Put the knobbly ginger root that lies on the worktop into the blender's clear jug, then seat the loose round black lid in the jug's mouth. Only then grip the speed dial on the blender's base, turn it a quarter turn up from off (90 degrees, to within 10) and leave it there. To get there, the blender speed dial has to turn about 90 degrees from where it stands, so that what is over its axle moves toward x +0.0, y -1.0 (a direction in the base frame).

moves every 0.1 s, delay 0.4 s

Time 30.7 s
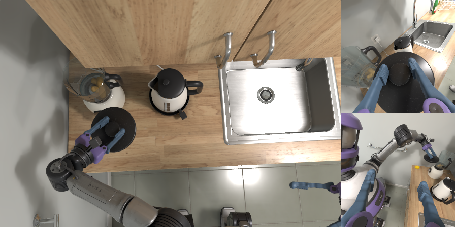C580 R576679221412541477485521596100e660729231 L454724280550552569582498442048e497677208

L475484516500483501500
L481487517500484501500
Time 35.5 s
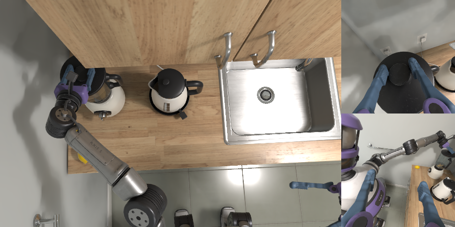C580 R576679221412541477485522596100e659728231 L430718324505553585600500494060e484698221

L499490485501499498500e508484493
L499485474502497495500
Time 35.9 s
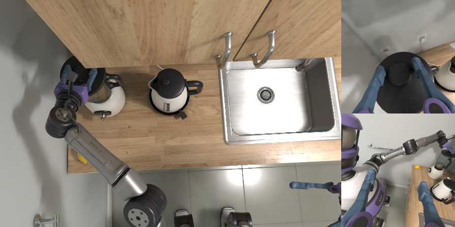C580 R576679221412541477485522596100e660728231 L430718324505553585600500494066e484698221

L500498457503493486500
L500505460504492485500
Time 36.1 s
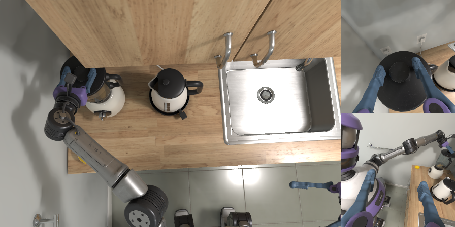C580 R576679221412541477485522596100e660729231 L429716321505552585600499495066e485695219

L500511463505492485500
L500516467505493484497
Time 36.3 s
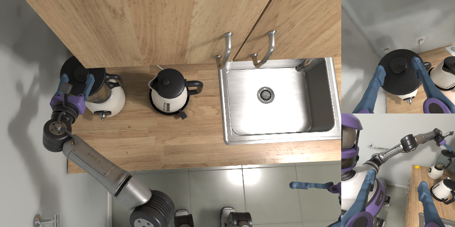C580 R576679221412541477485522596100e659729231 L429712313505549587600493499066e490689216

L500520472504493484500
L499524476504493484500e496492492
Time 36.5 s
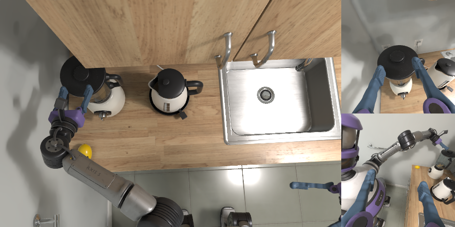C580 R576679221412541477485522596100e659729231 L429712303505547588598482504066e495683213

L500528480505494484500e492494494
L500530482505494484500e489498498
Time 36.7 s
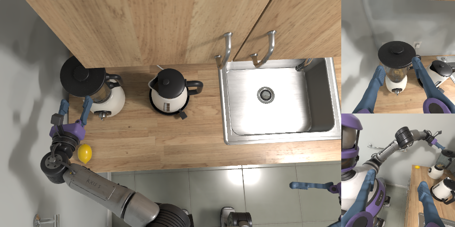C580 R576679221412541477485522596100e659729231 L429714295504542591595471509066e498679209

L500534485505494484500e486502501
L500538489505494484496e482506503
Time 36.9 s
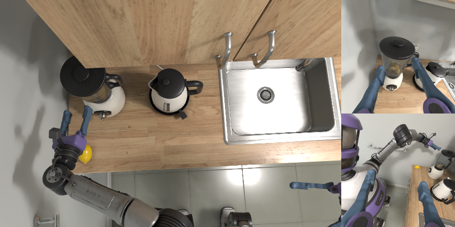C580 R576679221412541477485522596100e659729231 L429718288504538592590459513063e498677207

L501541493505495484500e478510506
L501543496505495484495e475515509
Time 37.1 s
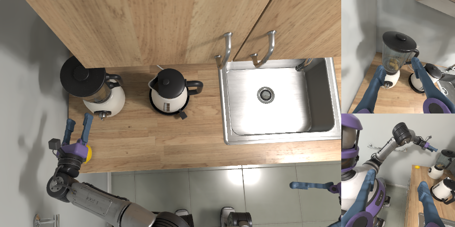C580 R576679221412541477485522596100e659728231 L429724283504534594584447515063e497676206

L500546498506495484500e471520511
L501550501506496484500e469526513
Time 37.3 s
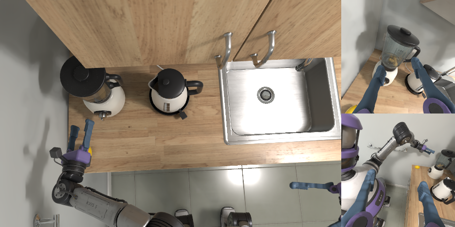C580 R576679221412541477485521596100e660728231 L429731280504530595576437517063e494676206

L501551504506497485500e469531514
L501550507505497486500e471535513
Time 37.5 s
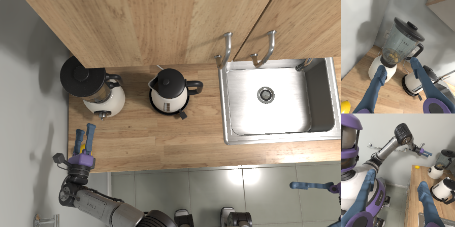C580 R576679221412541477485521596100e660729231 L430741278503525597566427517059e489678207

L502550508505497487500e476540514
L503548507505497488500e491548521
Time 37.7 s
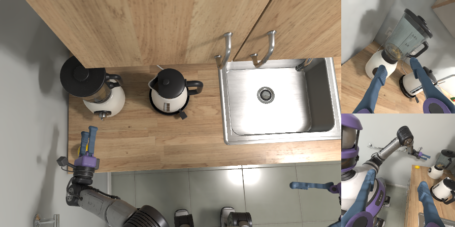C580 R576679221412541477485521596100e660728231 L430751278502520598556419516057e483682210

L502545507504498489500e508553526
L503537506503499491500e512548521
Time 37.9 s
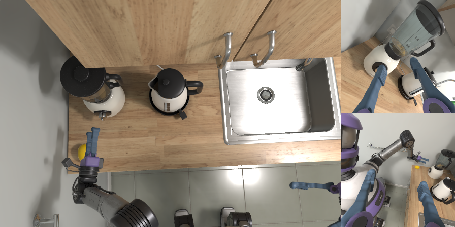C580 R576679221412541477485521596100e660728231 L430762279502516599545412513057e476689213

L503526504502499494500e511534513
L501515501501499496500e507520507
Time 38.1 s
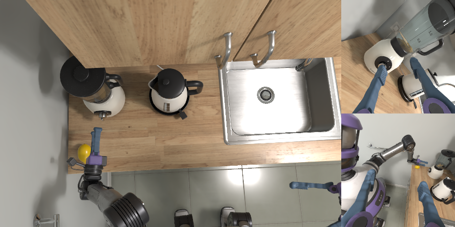C580 R576679221412541477485521596100e660729231 L430773281501511599536407510057e470698216

L501506500
hold
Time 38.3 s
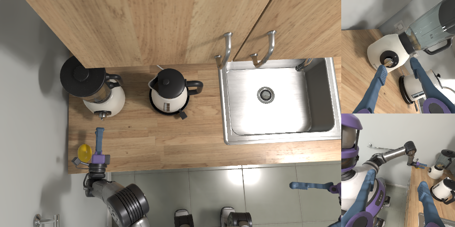C580 R576679221412541477485521596100e660728231 L431784282500508600527404508057e471710222

hold
hold
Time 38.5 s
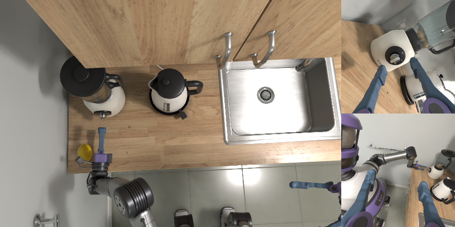C580 R576679221412541477485522596100e660729231 L431790283500506600522403506057e474718225

L499500511500500500495
L499501523500500500493e505508503
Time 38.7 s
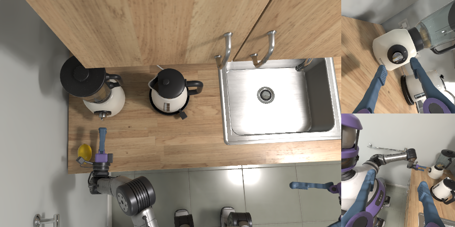C580 R576679221412541477485521596100e660728231 L431791283499506600521402506057e474720226

L499502527e507510504
L499502526e505509503
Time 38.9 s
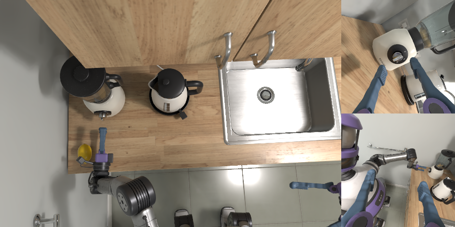C580 R576679221412541477485521596100e660728231 L431792283499506600521402506057e474720226

L499501521e503507502
L499501515e503507502
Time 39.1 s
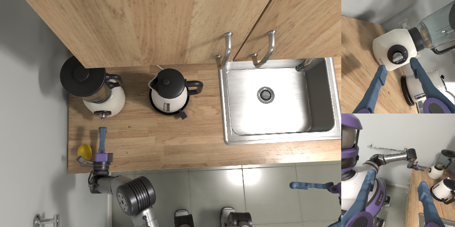C580 R576679221412541477485521596100e660728231 L431791285499506600521402506057e474721226

L499500508
hold
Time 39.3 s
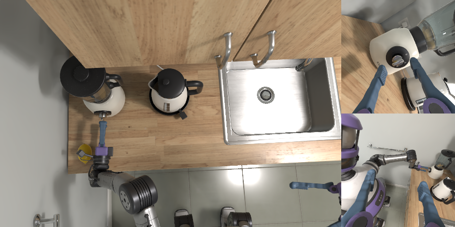C580 R576679221412541477485522596100e660728231 L431792291500506600521402506057e476723227

hold
L500500500500500500460
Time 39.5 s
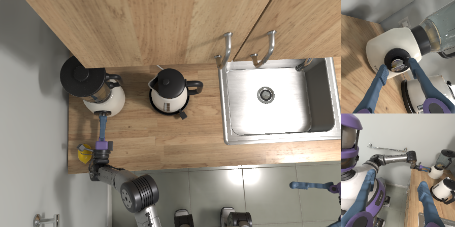C580 R576679221412541477485521596100e660729231 L431792296500506600521402506050e477725227

L501500500500500500460
L500500500500500500460
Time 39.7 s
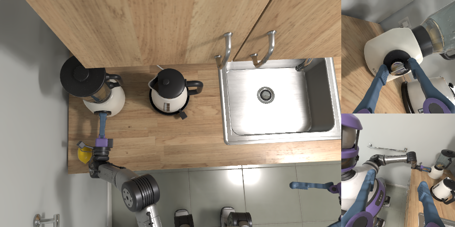C580 R576679221412541477485521596100e660728231 L431792298499506600521402506050e477726227

L500500500
L500500500500500500467
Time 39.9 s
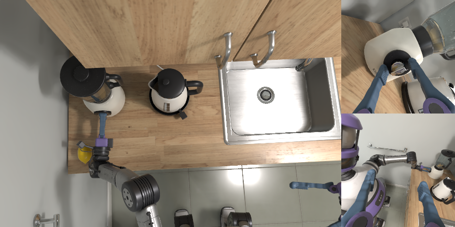C580 R576679221412541477485521596100e660728231 L431792298499506600521402506050e477726227

hold
hold
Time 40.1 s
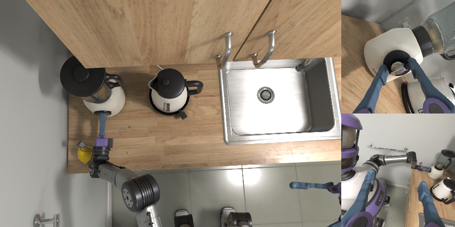C580 R576679221412541477485521596100e660728231 L431793298499506600521402506049e477726227

hold
hold
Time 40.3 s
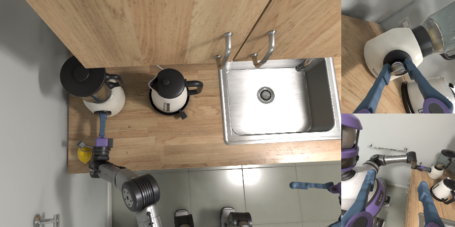C580 R576679221412541477485521596100e660728231 L431792298499506600521402506031e477726227

hold
L500500500500501510500
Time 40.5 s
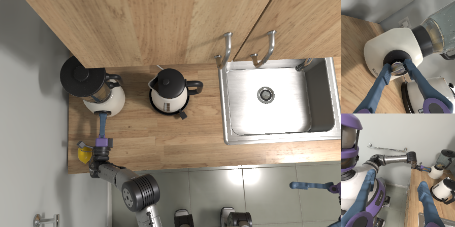C580 R576679221412541477485521596100e660728231 L431792298499506600521402506031e477726227

L500500500500502521500
L500500500500502529500e509507503
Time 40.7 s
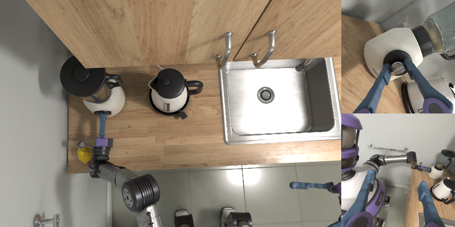C580 R576679221412541477485521596100e660728231 L431792298499506600521402506031e477726227

L500500500500502534500e502503501
L500500500501503538500e500502500
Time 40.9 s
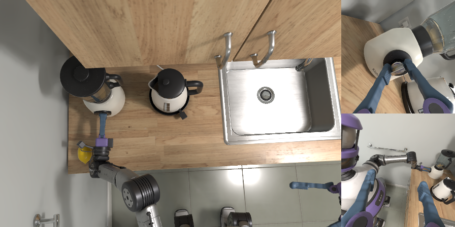C580 R576679221412541477485521596100e660728231 L431792298499506600521402506031e477726227

L500500500501503541500e498500499
L500499500500503542500e498501500
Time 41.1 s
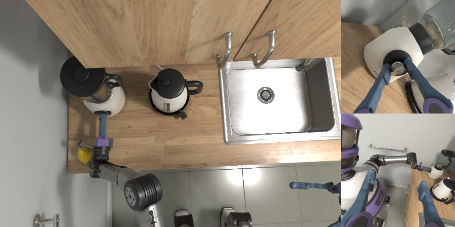C580 R576679221412541477485521596100e660728231 L431792298500507600536407506031e480727228

L501499500500504542500e499501500
L501499500500504540500e498502500
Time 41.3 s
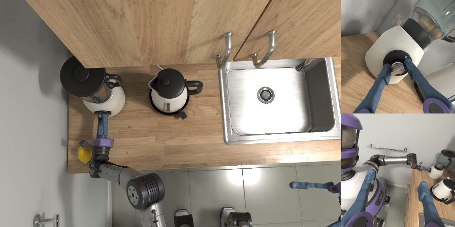C580 R576679221412541477485522596100e660728231 L431793298499507600559419506031e481727228

L501499500500503536500e498502500
L501499500500503531500e500501500
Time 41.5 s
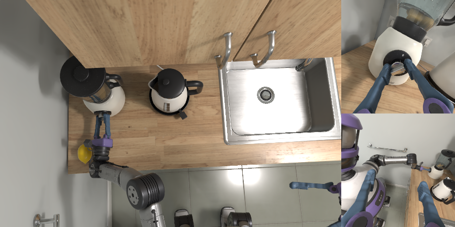C580 R576679221412541477485521596100e660729231 L431793298499507600581441505031e481728228

L502499500500503524500e499501500
L502499500501502514500
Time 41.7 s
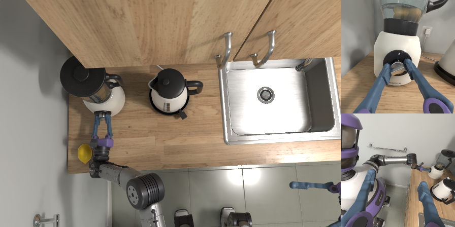C580 R576679221412541477485522596100e660728231 L430793298499507600595470503031e481728228

hold
hold
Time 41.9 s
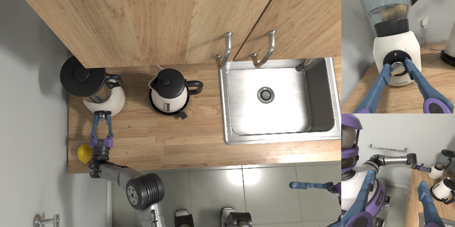C580 R576679221412541477485521596100e660729231 L430793298499507600600498501031e481728228

L502499500500501499527
hold
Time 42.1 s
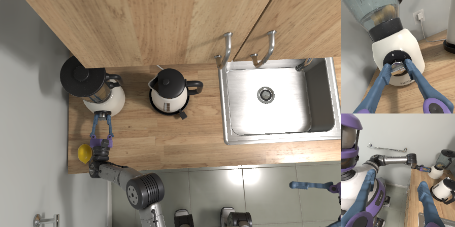C580 R576679221412541477485522596100e660728231 L430793298499507600599517500031e481728228

hold
hold
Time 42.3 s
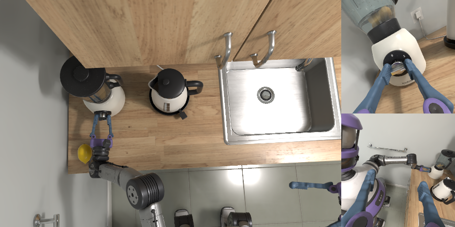C580 R576679221412541477485522596100e660728231 L430793298499506600598521500031e481728228

hold
hold
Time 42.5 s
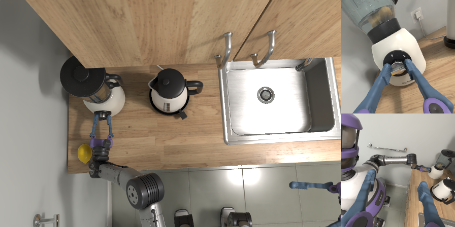C580 R576679221412541477485522596100e660728231 L430793298499506600598521500031e481728228

L500500498
L501499489
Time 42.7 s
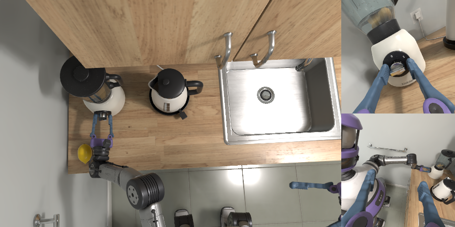C580 R576679221412541477485521596100e660728231 L431792298500506600598521499052e481728228

L501498479500500500503e500492499
L501494469e498487498
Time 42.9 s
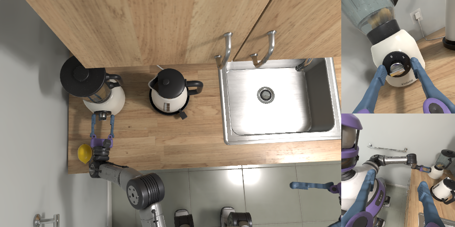C580 R576679221412541477485521596100e660728231 L431792298500506600598521499058e481728228

L502489463500500500509
L502485465
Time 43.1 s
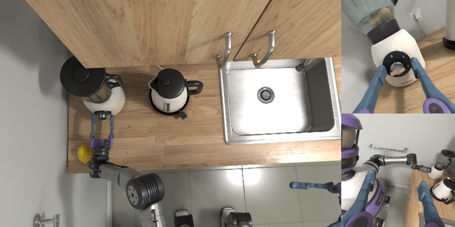C580 R576679221412541477485522596100e660728231 L431792298500506600598521499058e481728228

L502483471500500500503
L501486479
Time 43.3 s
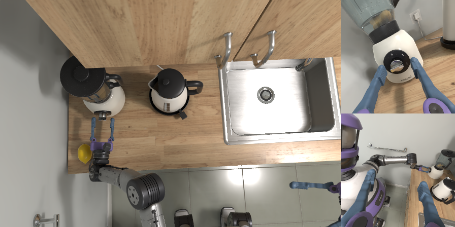C580 R576679221412541477485522596100e660729231 L431792293500506600598521499058e481727228

L500491486
L500496494
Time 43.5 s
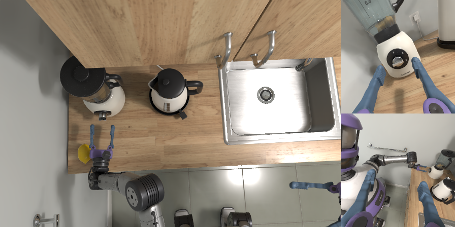C580 R576679221412541477485522596100e660728231 L431790285499506600598520499067e481723228

hold
hold
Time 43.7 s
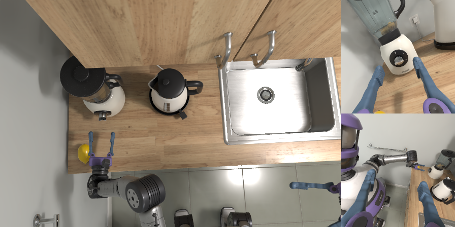C580 R576679221412541477485521596100e660728231 L432786278499506600598521499070e482720227

L500500500
hold
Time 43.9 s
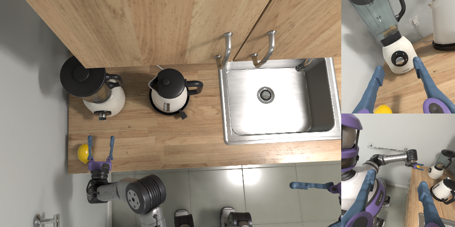C580 R576679221412541477485521596100e660729231 L432784275499506600598520499070e482718227

hold
hold
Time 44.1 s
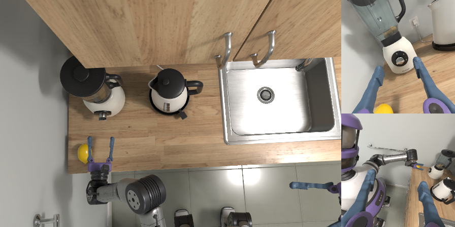C580 R576679221412541477485522596100e660729231 L432784275499506600598520499070e482718227

hold
hold
